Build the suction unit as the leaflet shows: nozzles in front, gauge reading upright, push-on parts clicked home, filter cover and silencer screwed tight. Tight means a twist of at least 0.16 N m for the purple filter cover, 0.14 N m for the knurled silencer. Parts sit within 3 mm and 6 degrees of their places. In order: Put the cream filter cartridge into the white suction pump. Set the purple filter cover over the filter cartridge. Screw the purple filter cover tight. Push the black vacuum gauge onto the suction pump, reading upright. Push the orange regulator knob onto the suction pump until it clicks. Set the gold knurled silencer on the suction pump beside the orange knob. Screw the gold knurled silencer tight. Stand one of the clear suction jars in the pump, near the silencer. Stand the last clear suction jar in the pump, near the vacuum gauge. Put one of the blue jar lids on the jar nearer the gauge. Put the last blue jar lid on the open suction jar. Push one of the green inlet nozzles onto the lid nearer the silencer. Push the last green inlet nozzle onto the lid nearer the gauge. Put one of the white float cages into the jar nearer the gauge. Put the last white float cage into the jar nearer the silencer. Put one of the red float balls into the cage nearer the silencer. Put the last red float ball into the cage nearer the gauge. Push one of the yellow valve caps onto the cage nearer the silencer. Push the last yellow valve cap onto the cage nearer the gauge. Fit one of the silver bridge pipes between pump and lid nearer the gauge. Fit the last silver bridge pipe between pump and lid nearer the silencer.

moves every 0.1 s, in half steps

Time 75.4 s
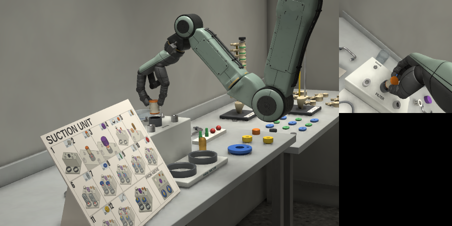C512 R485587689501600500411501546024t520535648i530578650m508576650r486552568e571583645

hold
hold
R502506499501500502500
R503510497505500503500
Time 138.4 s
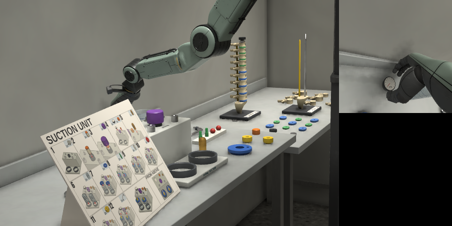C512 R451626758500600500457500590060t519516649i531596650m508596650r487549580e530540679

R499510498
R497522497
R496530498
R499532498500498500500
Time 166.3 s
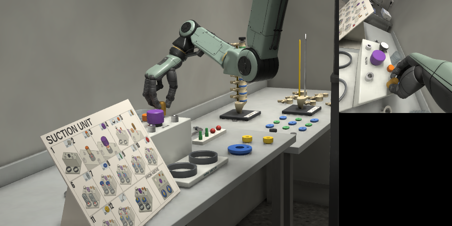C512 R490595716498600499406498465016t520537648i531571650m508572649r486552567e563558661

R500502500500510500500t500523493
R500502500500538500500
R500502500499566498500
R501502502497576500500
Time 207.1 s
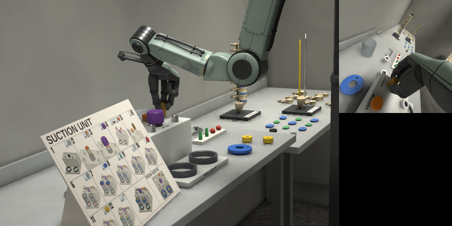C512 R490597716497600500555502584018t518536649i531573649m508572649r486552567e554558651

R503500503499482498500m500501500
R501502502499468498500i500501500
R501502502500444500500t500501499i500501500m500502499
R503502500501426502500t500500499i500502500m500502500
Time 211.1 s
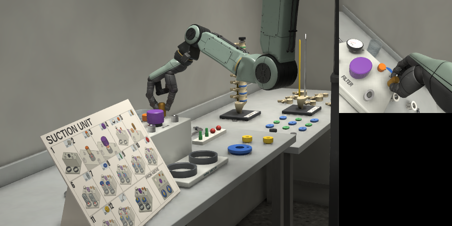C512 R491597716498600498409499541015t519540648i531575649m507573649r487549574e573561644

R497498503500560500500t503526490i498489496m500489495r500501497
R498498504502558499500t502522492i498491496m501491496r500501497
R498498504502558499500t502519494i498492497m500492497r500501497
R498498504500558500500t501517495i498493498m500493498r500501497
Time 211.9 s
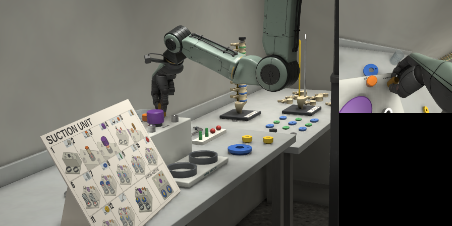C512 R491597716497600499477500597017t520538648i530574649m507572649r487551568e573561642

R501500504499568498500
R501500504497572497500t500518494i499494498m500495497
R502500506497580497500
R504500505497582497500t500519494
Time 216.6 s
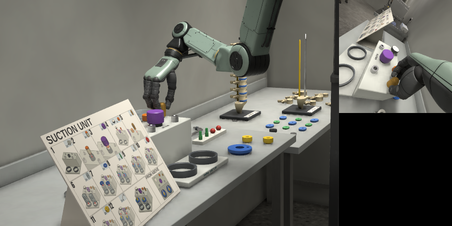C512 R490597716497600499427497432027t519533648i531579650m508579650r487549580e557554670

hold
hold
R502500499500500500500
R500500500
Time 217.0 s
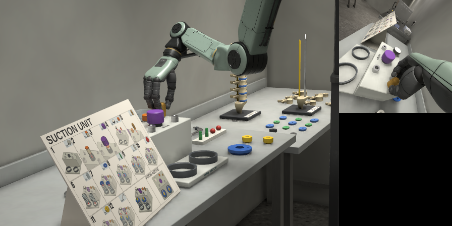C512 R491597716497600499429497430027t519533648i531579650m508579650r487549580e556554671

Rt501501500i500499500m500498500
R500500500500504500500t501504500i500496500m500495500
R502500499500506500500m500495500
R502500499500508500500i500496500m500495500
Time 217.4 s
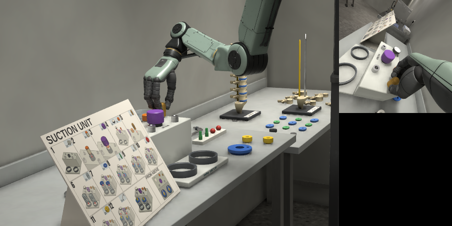C512 R491597716497600499427497431021t519535648i531576650m508576650r487549580e557554670

R500500500500520500500t500498500i500496500m500500499
R498500501499550498500t501504499i500498499m500497498
R500500500499580498500t502516496i499494498m500492497r500500497
R500500500499588498500t503527491i498489496m499487495r500500496
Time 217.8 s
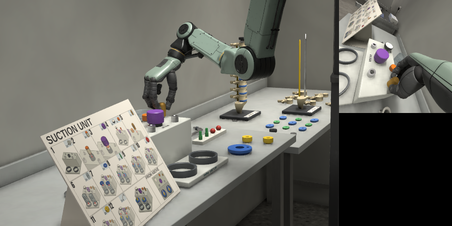C512 R490597716498600499411498454019t519536648i531574649m508574649r487549580e562557662

R502500499500584500500t503528490i498487496m499487495
R500500500500580500500t503527490i498486495m499486494r500500497
R498498501500572500500r500500497
R498498501500566500500m500486494r500500497
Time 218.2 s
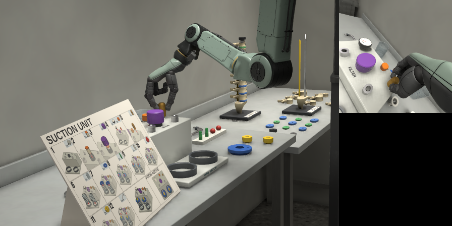C512 R491597716498600498402499521016t519538648i531573649m507573649r487549574e571560647

R498498501500564500500t503527490r500501497
R498498501500562500500r500501497
R498498501500558500500
R500498503500558500500i497488496r500501497
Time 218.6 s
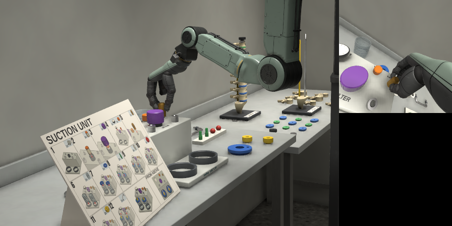C512 R491597716498600499420499559016t519538648i532573649m508573649r487550571e575561641

R500498503500558500500
R500498503500558500500
R500500503497560500500r500501498
R501500504497560500500
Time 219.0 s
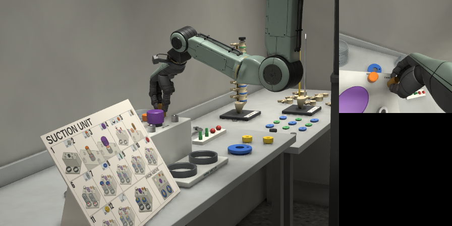C512 R490597716497600499459500591016t519538648i531573649m508573649r487551568e575561640

R501500504499562498500
R503500503497568497500
R503500503497572497500
R503500503496576498500
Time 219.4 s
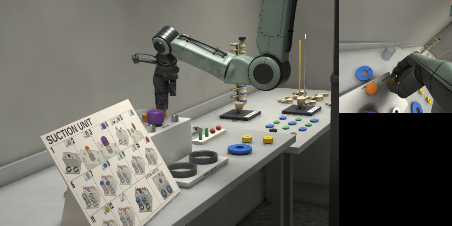C512 R490597716497600500508501600016t520537648i531572649m508572649r487552567e567560645

R503500503496582498500
R503500503497574497500
R504500505497544497500
hold
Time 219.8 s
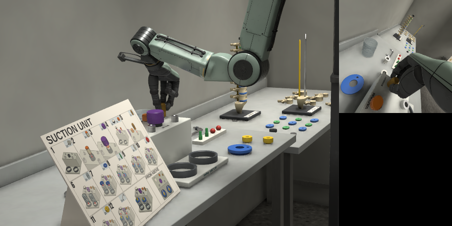C512 R490597716497600500554501584016t519537648i531572649m508572649r487552567e554558650

hold
R503500500500500500500
hold
hold
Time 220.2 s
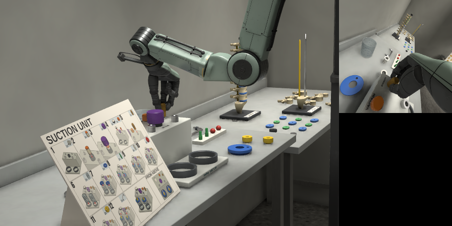C512 R490597716497600501555501583016t519537648i531572649m508572649r487552567e554558650

hold
hold
R500500500500500500500
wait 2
R501500502
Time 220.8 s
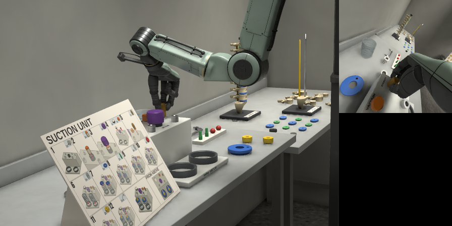C512 R490597716497600502555500583016t519537648i531572649m508572649r487552567e554558650

R501500502497498500500t502518494i499493497m500493497
R503500503496496498500t500503500i500499500m500499500
R504500505496490498500t500499500i500501500m500501500
R504500505496478498500
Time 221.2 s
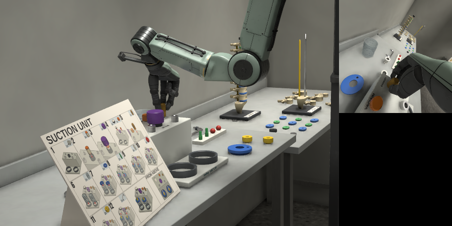C512 R490597717497600500552501585019t519534649i531572649m508572649r487552567e555558650

R503500500499460498500t500501499i500502500m500501500
R502502499500438500500t500501499m500502500
R504502499500424500500t500499499i500504500m500504500
R504502499501422502500
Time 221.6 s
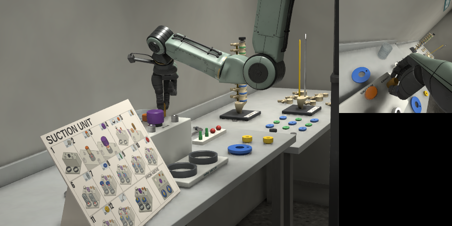C512 R491597717498600499505501600025t519532648i531575649m508576649r487552567e565560646

R502502499501428502500t499499500
R500502497501432502500
R499502498501434502500t500501500i500501500m500501500r500498504
R502502499501438502500i500502500m500502500r500497507
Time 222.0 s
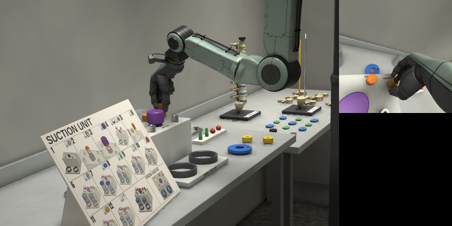C512 R490597717498600499456500590027t519532648i531577649m508578649r487550569e574561641

R502502499501442502500i500502501r500497508
R500500500501442502500t500501501m500501501r500499507
R500500500500442500500r500500505
R500500500500442500500r500500504
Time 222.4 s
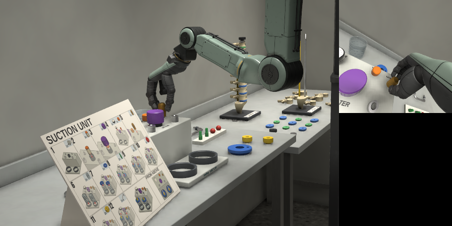C512 R490597716498600499421499562027t519533649i531579650m508579650r487548578e575561640

R500500500501442502500r500500502
R502500499501442502500
R502500499500438500500
R500500500500434500500
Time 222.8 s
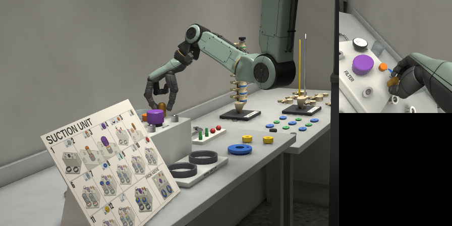C512 R491597716498600500403498525027t519533649i531579650m508579650r487548579e571560646

R500500500500434500500
R500500500500458500500
hold
R500500497497498500500
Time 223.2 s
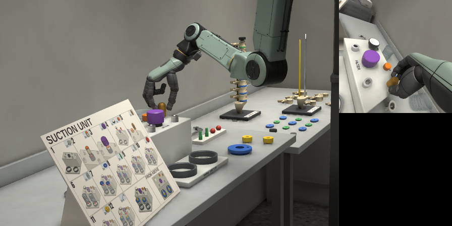C512 R490597716497600499400497494027t519533649i531579650m508579650r487548579e567560653

hold
R500502500500500500500
hold
Rt500503500i500498500m500498500
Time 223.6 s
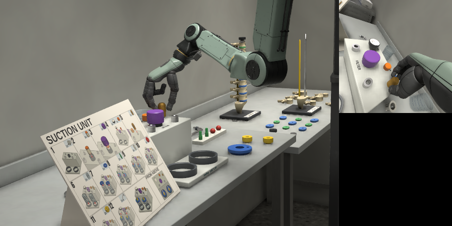C512 R490597716497600499400497494027t519533649i531579650m508579650r487548579e567559653

R500500500500504500500t500506500i500494500m500495500
R502498499500506500500t500506500m500494500
R502500499500508500500t500502500i500497500m500498500
R499500498500512500500t502511496i499496498m500496497r500500499
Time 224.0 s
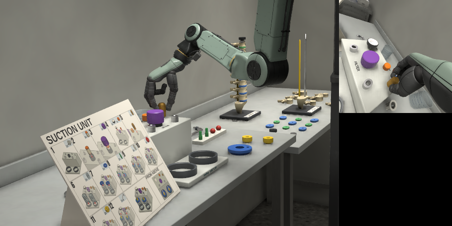C512 R491597716497600499400497499020t519536649i531575650m508575650r487548579e568560652

R500500500499532498500t503522492i498491496m500491495r500500497
R500500500499556498500t504529489i498487495m499488494r500500496
R500498500500566500500t504529489m499488495
R498498501500564500500i497486495r500500497
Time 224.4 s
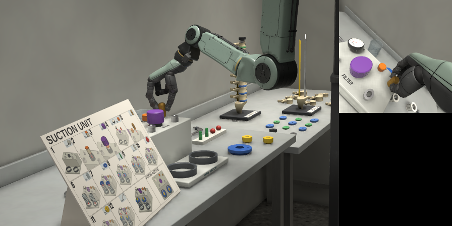C512 R491597716498600498408499539016t519539648i532574649m507573649r487548575e572561645

R498498501500562500500r500500497
R498498501500554500500r500500497
R497498503500544500500r500501497
R498496504500540500500r500501497
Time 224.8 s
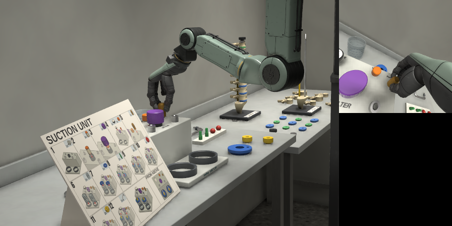C512 R491597716497600499430499571016t519539648i531574649m507573649r487549571e576561640

R500498503500538500500
R498498504499538498500t504529489r500501497
R498498504499538498500
R500498503499538498500
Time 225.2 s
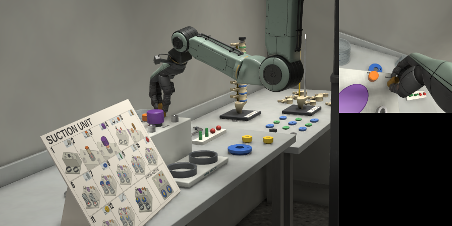C512 R491597716497600499453500588016t519539648i531574649m507573649r487550568e576561640

R501498504499538498500m500490496r500502499
R500498506499538498500
R501498504499538498500
R501498504500538500500
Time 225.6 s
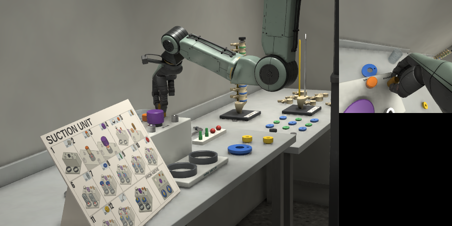C512 R491597716497600499477500597016t519538648i531574649m507572649r487552567e573561642

R501498504499538498500
R501498504499538498500
R502498506499538498500
R502498506497538500500
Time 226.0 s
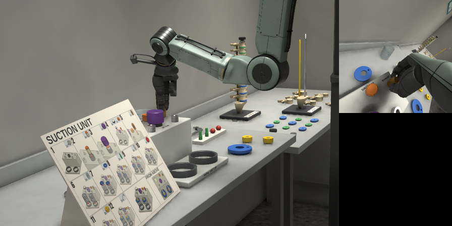C512 R490597716497600500510501600016t519538648i530574649m507572649r487552567e567560644

R502498506497538500500
R502498506497540497500
R502498506497540497500
R504498505497538500500
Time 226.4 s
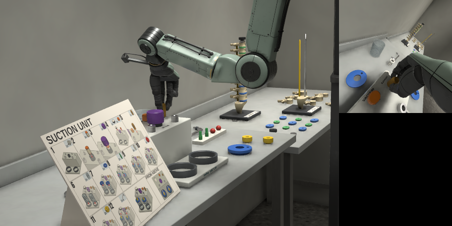C512 R490597716498600500535501594016t519538648i530573649m507572649r487552567e560559648

R504498505497538500500
R504498505499530498500
R504498505499518498500
hold
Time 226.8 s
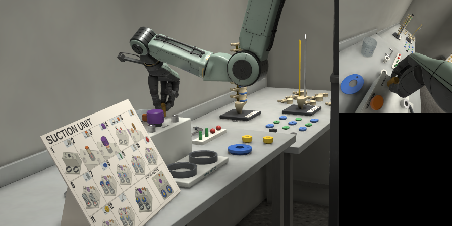C512 R490597716497600500555502584016t519538648i530573649m507572649r487552567e554558650

hold
R501500502500500500500t503530489i498487496m500491496
hold
hold
hold
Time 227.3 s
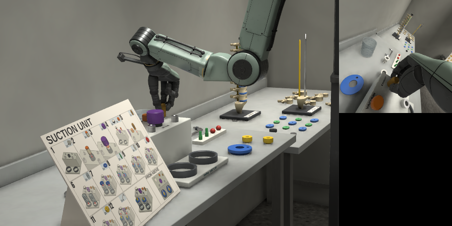C512 R490597716497600500555501584016t519538648i531573649m507572649r487552567e554558650

R500500500500500500500
hold
hold
hold
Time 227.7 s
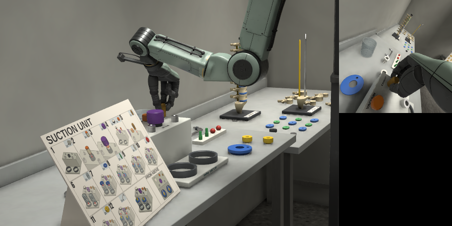C512 R490597716497600501555501583016t519539648i531574650m507573649r487552567e554558650

R500500500500500500500
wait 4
Rt501517495i499492498m500494498
Rt500502500i500499500m500499500
Rt500499500i500501500m500501500
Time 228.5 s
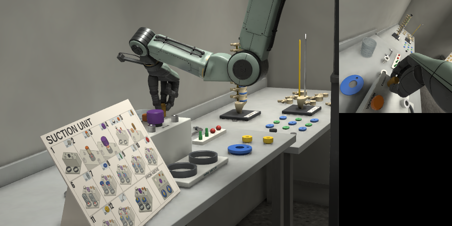C512 R490597716497600501555500583018t518537649i531575650m507573649r487552567e554558650

hold
Rt500500499i500501500m500501500
Rt500500499i500501500m500501500
Rt500497500i500504500m500504500
Rt500496500i499504500m500505500
Rt500497500i500502500
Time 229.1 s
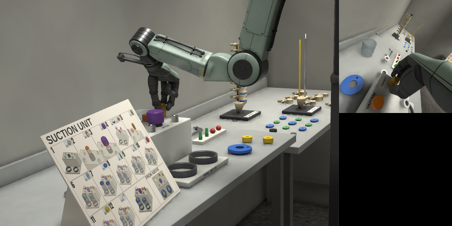C512 R490597716497600501555501583025t518534648i531579650m507578649r487552567e554558650

Rt501498500m500501500r500498505
R501500502500498500500t501500500r500497508
R504498505497496500500m501500500r500497508
R505498506496478498500r500499506
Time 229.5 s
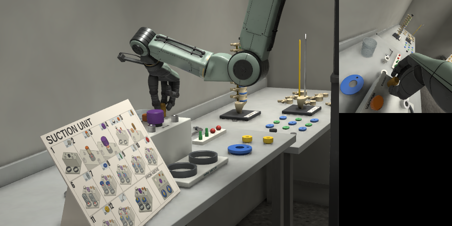C512 R490597716497600501554501584028t519532648i531579650m507579649r487549574e554558650

R503498503499446498500r500500504
R500498500501424502500m500500501r500500503
R502498499503422503500
R502500499503426503500
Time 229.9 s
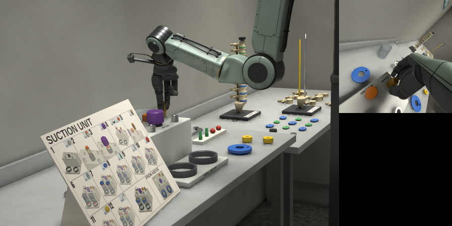C512 R491597716498600498514502599028t519532648i531579650m508580650r487548579e566560645

R500500500501430502500
R498500501501434502500
R498500501503438503500
R499500498503440503500
